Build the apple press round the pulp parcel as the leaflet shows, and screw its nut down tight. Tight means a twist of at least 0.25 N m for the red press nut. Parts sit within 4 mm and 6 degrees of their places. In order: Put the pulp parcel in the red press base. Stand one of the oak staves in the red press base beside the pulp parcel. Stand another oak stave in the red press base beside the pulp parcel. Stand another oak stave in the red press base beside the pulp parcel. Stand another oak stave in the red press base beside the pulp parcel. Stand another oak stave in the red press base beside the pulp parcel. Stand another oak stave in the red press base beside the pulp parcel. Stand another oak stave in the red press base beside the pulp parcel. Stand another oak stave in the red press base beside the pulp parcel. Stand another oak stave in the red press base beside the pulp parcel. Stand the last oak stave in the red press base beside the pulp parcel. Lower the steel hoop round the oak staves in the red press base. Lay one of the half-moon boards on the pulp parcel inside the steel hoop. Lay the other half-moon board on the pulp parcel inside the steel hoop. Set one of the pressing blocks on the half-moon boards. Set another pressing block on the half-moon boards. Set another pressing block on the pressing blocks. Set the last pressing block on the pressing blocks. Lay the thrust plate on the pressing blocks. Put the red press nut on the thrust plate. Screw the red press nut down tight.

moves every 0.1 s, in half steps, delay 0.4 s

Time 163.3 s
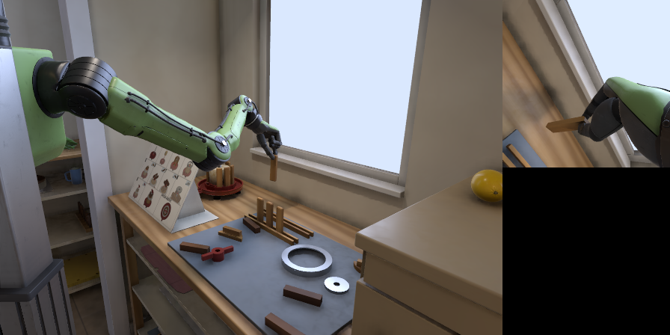C516 R523574550535590474561500579000t515536624i516555625m507545562r490544555e473553473

R500472559504476495500
R500488524
hold
R500500500502500499500
hold
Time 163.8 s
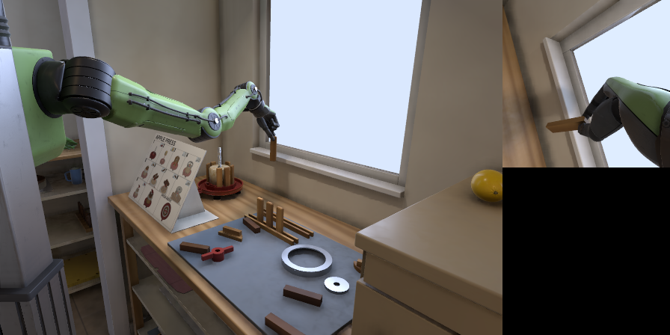C516 R523562575543589488533497594000t515536624i516555625m507545562r490544555e466538492

hold
hold
R500500500 B500500509
B500500526
R495500503 B500500545
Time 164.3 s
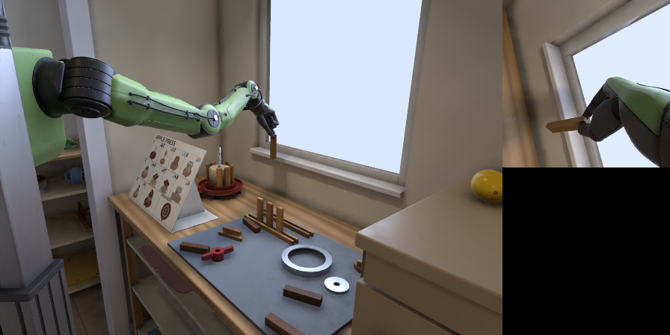C516 R523561576545589490531495595000t515536624i516555625m507545562r490544555e465535494

B500500558
B500500565
R497498499 B500500566
Rt503511497 B500500561
B500500549
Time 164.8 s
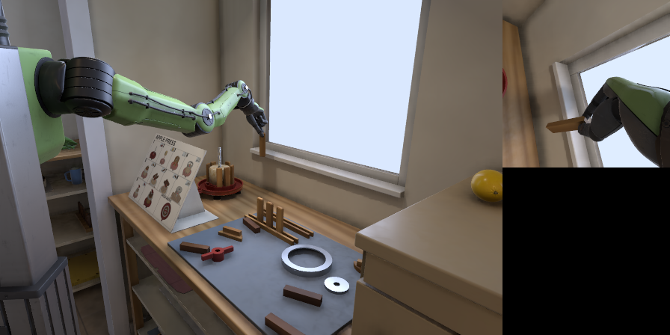C516 R509562589545589494523495597000t515536624i516555625m507545562r490544555e460535500

R502500499 B500500533
B500500515
R506500498
hold
hold
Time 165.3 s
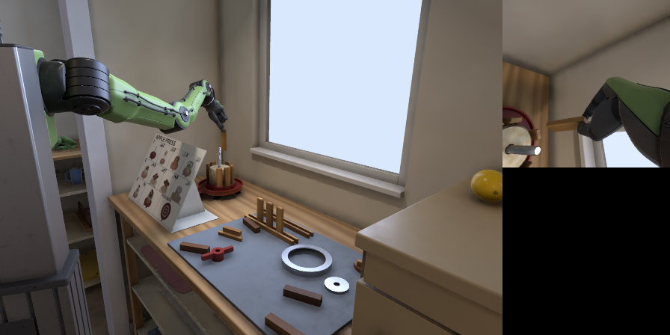C516 R468561613546589503502495600000t516535624i516555625m507545562r490544555e438536516

hold
hold
R500496500
R502488499e500490500
R502482499e500484500
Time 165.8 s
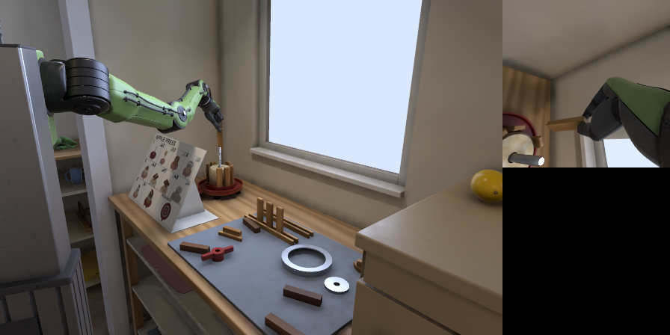C516 R466561614545589504501495600000t516535624i516555625m507545562r490544555e436536518

R499486498t501511496e500486500
R497496499
hold
hold
hold
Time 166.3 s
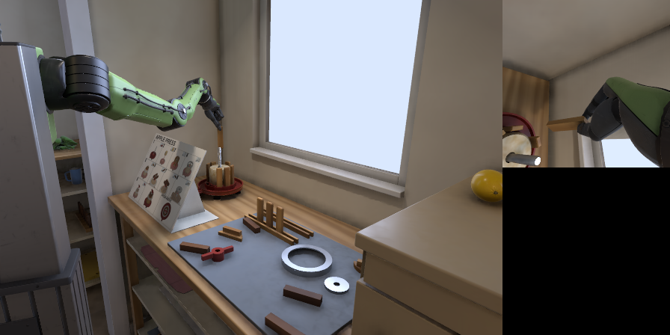C516 R467559614545589504501495600000t516535624i516555625m507545562r490544555e436534518

R498538501502500499500
R496576501504502501500
R497598497
R499590496
R499588492
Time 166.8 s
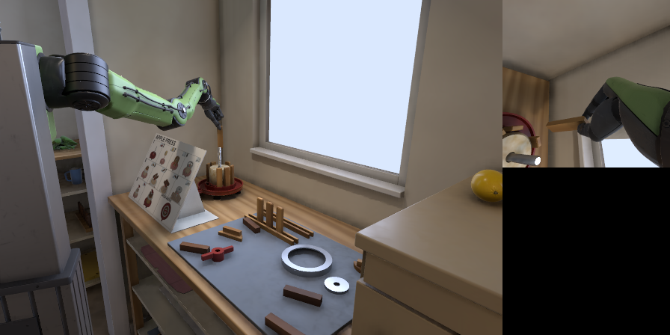C516 R466559614546589504501495600000t515536624i516555625m507545562r490544555e436533518

R499580492502498499500
R499566492
R500550494501500502500
R499526496
hold
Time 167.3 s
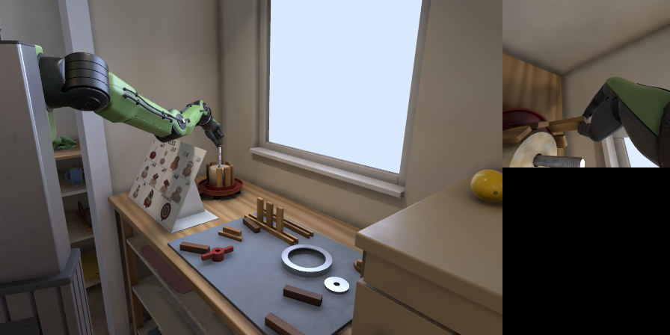C516 R466583613545589505501494600000t515536624i516555625m507545562r490544555e436542514

hold
R500498500
R501500502
R501508502500498500500
R499516503
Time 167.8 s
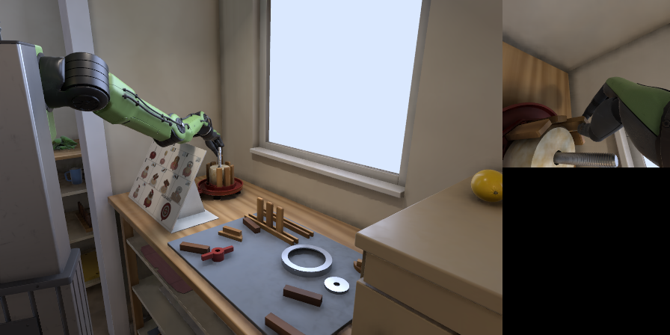C516 R466592612544589506501493600000t515536624i516555625m507545562r490544555e435545513

R501520502498498501500
R501518502
R500518500
R499518498
R500512500500500500500
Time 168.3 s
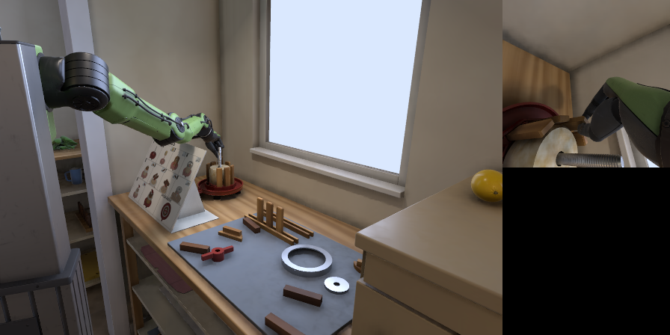C516 R466594612544589506500493600000t515536624i516555625m507545562r490544555e435544513

hold
R500500500500500500500
hold
Rt500508498i501491497
Rt500503499i500497499
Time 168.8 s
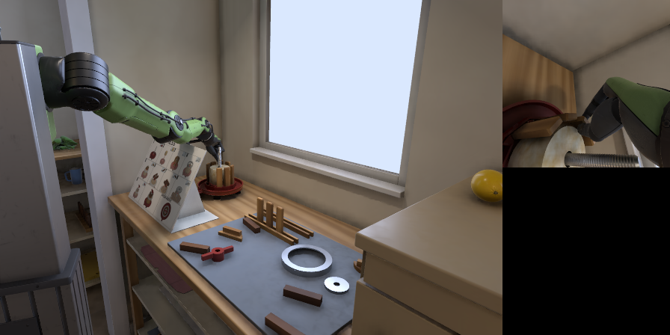C516 R466598612544590506499494600000t515536624i516555625m507545562r490544555e433543514

Rt500499500i500501500
Rt500498500i500502500
Rt500496500i500503500
Rt501495500i500503499
Rt500493500i499506499m500499505r500498504
Rt500492501i499505500m500499504r500497506
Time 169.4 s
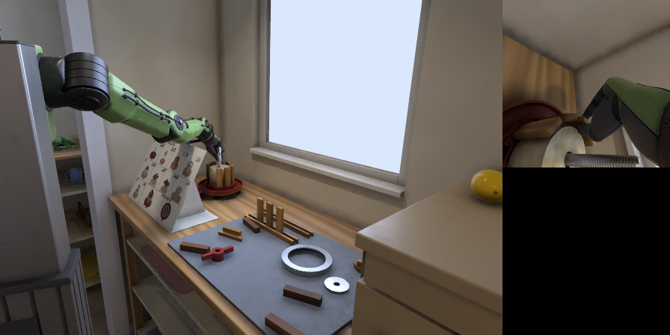C516 R466598612544590506499494600001t515535624i516557626m507545562r490544555e433543514

R497496499t500491501m500499508r500498507
R496472499499502498500t501491502m500500505r500499506
R489442499r500500505
R466422492501504502500t500502501i500499500m499500502
R440418482501506504500t500502500i500502500m499500502
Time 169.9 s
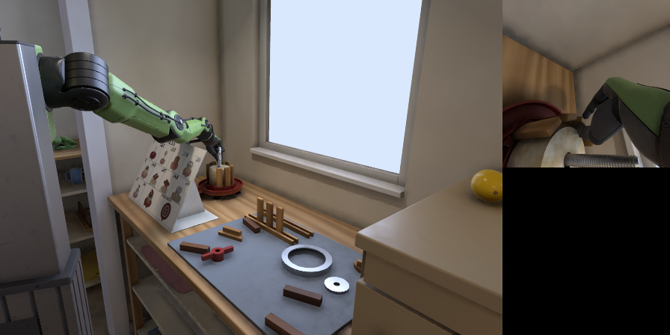C516 R466598612544590506499494600007t515532623i515563625m507544566r490542559e433543514

R424426467502506506500t500503500m500500502
R421430456501506508500m500500502
R425434448502510512500m500500502
R441440446502514514500
R494474456501522510500
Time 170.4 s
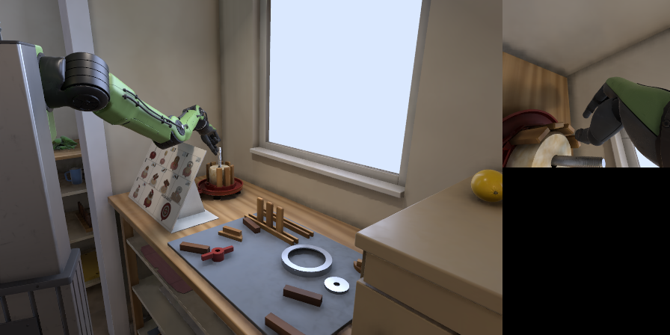C516 R460584610543590505502493600013t515526625i515565626m506544572r490541566e435548511

R545508469500526506500
R548520485499518503500
hold
hold
R498498501
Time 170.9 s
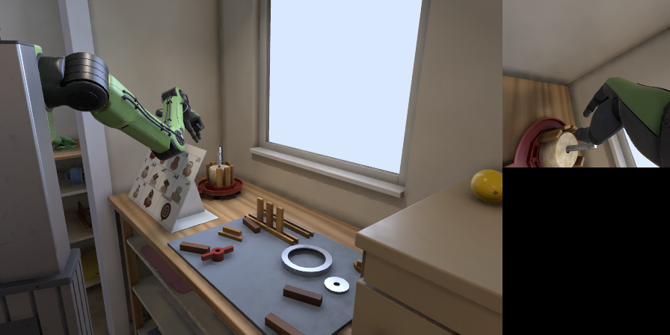C516 R445569598536593504513491599013t516527625i515567626m506544574r490541566e436555506

hold
hold
R502500499 B500500493
B500500480
R501498497 B500500464
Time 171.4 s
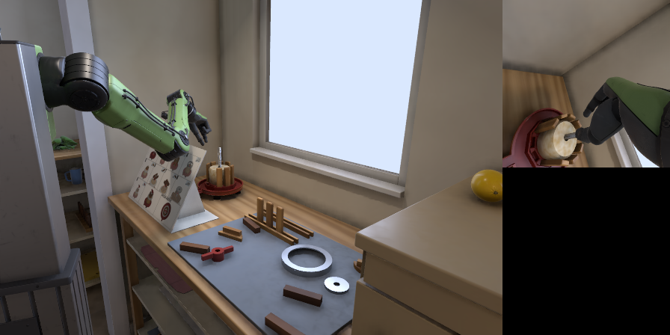C516 R451571596535594500521492597013t516527625i515567626m506544574r490541566e439555504

B500500451
R504500499 B500500440
R502500499 B500500432
R502500499502502499500 B500500426
B500500423
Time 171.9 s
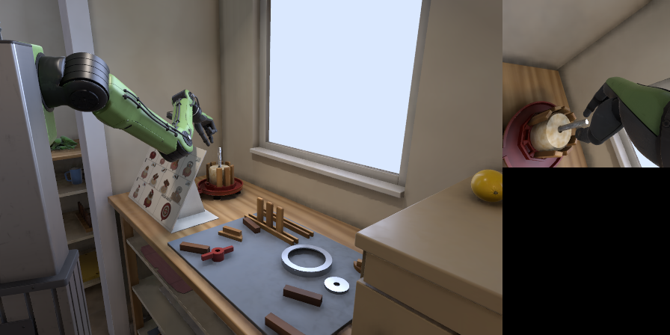C516 R458571593535594499525492597013t516527625i515567626m506544574r490541566e444555501

R501500497500500500500 B500500423
B500500427
R498498501 B500500434
R497498503 B500500444
B500500456
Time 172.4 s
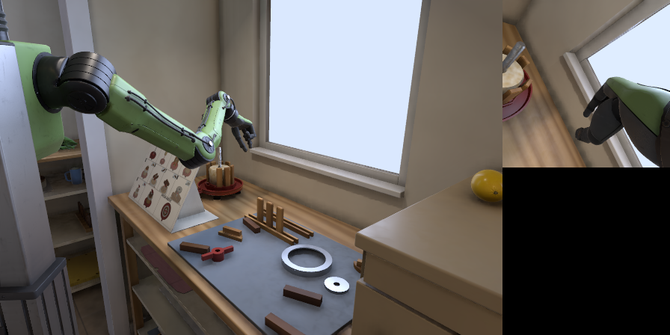C516 R502572565534594490549491586013t516527625i515567626m506544574r490541566e464555481

B500500469
R499500501 B500500484
R497500503
hold
R497500500500500500500
